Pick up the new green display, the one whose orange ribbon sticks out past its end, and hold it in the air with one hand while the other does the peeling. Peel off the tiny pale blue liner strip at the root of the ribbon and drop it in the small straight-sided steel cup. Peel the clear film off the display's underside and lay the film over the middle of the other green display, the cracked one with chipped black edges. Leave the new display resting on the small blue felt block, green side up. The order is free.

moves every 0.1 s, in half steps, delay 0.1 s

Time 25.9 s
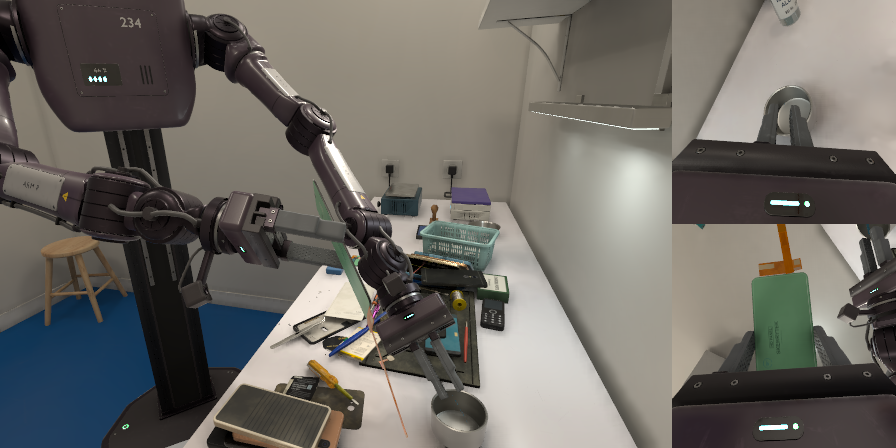C519 R501540348597515483502571570072e364522393 L538599352537559428413549495014e484514459

hold
hold
hold
hold
hold
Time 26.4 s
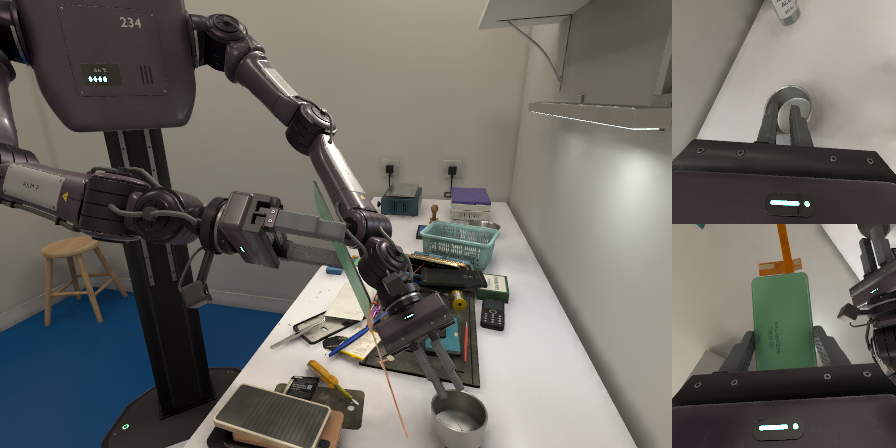C519 R501540348597515483502571570072e364522393 L538599352537559428413549495014e484514459

hold
hold
hold
hold
hold
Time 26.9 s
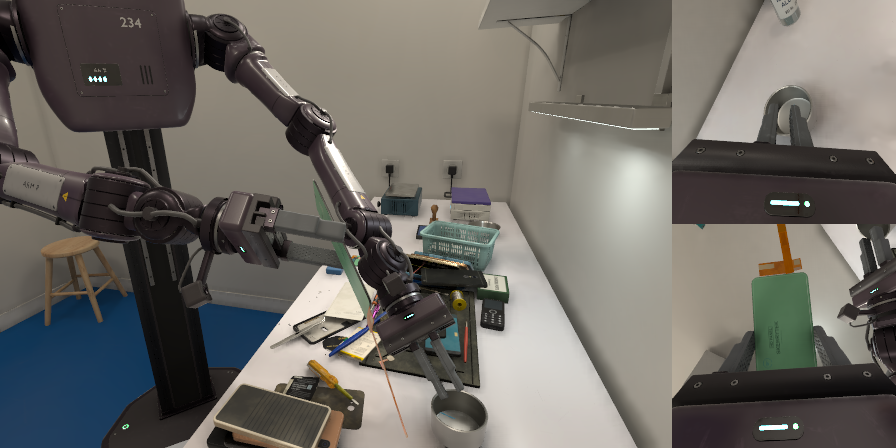C519 R501540348597515483502571570072e364522393 L538599352537559428413549495014e484514459

hold
hold
hold
hold
hold
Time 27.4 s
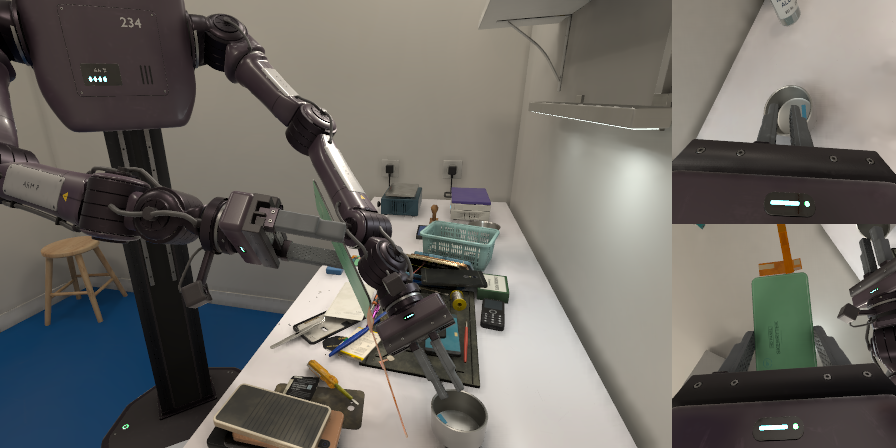C519 R501540348597515483502571570072e364522393 L538599352537559428413549495014e484514459

hold
hold
hold
hold
hold
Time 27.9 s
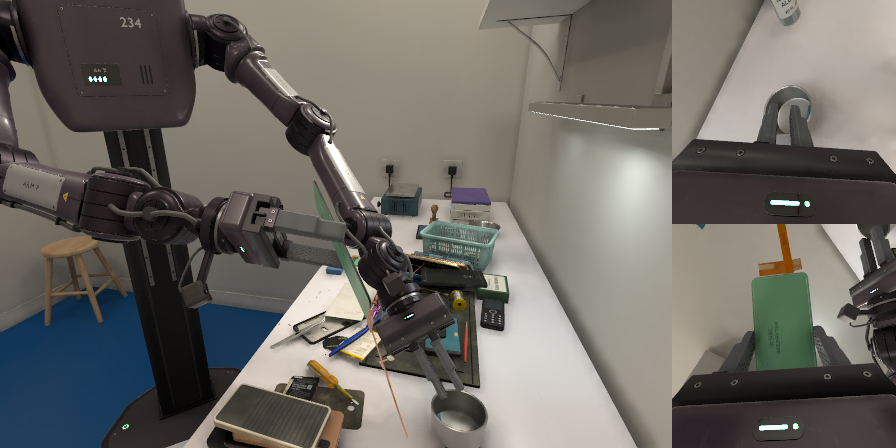C519 R501540348597515483502571570072e364522393 L538599352537559428413549495014e484514459

L494492504
L491470513
L487446521
L478424527498498502500
L468412528498496504500
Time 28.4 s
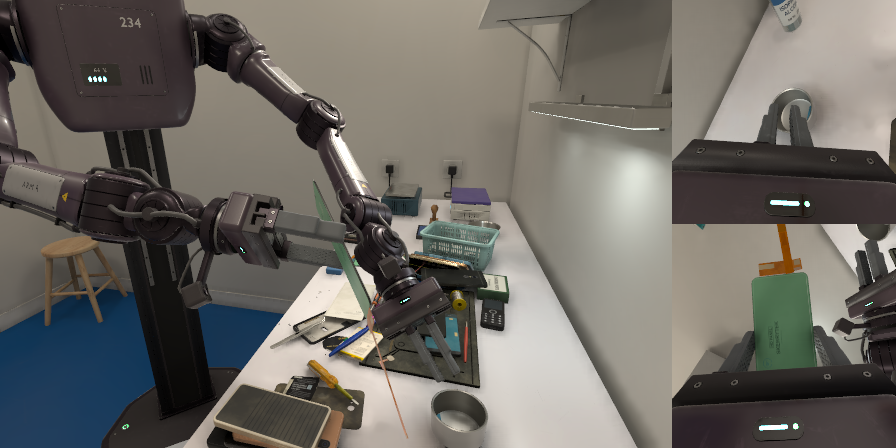C519 R501540348597515483502571570072e364522393 L536591355538559429413549495014e489512466

L461408522498494506500
L457408518498494508500
L457406516498494508500
L459406518498492508500
L457408518499492510500
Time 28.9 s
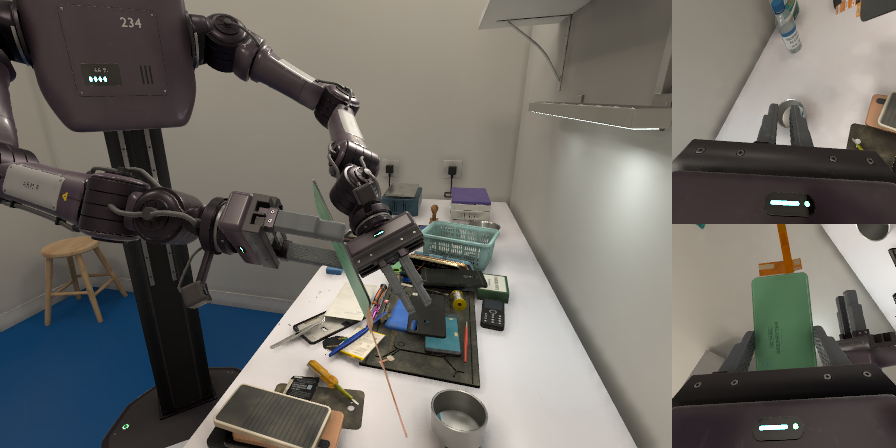C519 R501540348597515483502571570072e364522393 L526566361538560430411543489014e499504484

L457408518497494510500
L457406518496494508500
L457408518498492508500
L457408518499492510500
L459408518499492510500
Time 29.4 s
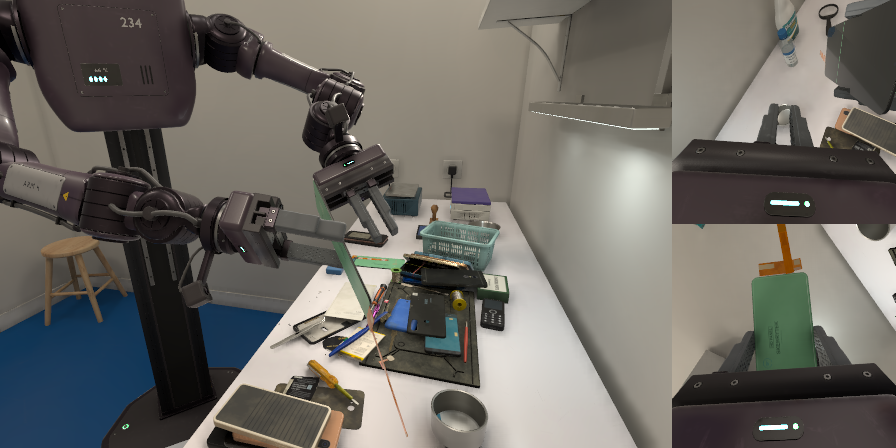C519 R501540348597515483502571570072e364522393 L514541366538562431408535482014e503496492

L459406518498492508500
L457408516498494508500
L450414509499494510500e499506454
L446428499499492510500
L443472477
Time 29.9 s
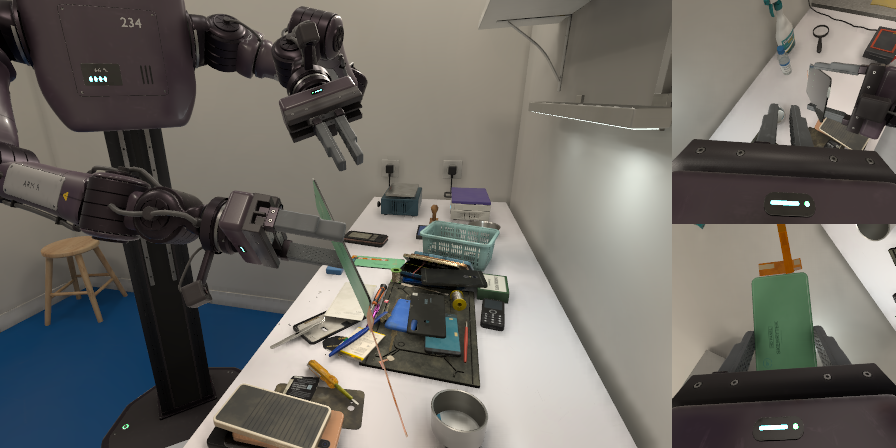C519 R501540348597515483502571570072e364522393 L503517370537564432407527475014e504493488

L445516457
L453534455500498502500
L466528466
L481516485
hold
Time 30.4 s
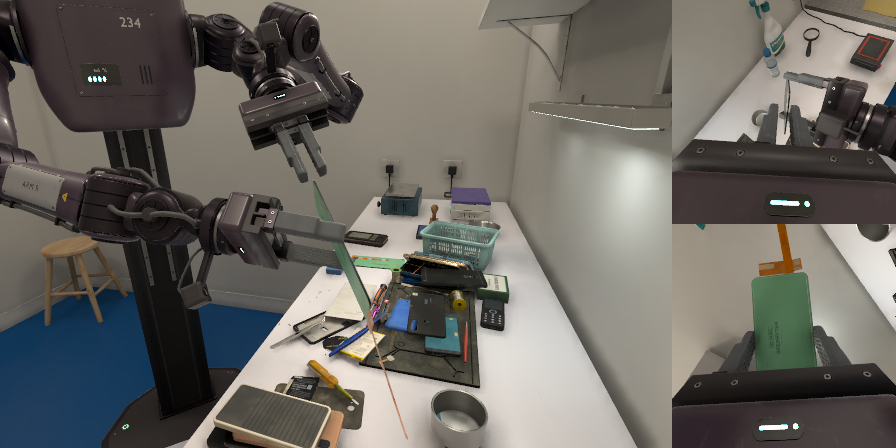C519 R501540348597515483502571570072e364522393 L491522361537564433407525473014e500498473

L496498502
hold
hold
hold
L496498500
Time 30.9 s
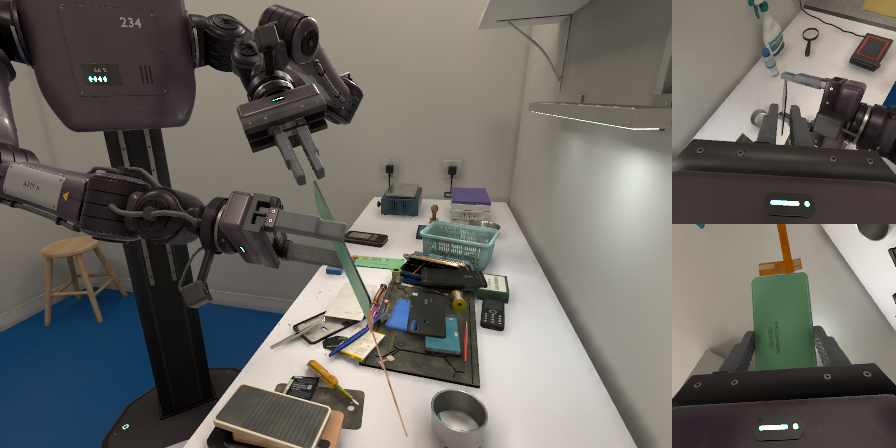C519 R501540348597515483502571570072e364522393 L491522361537564433407525473014e500499473

L496498498
hold
hold
hold
L502504496502502500500
L505510490502502500486
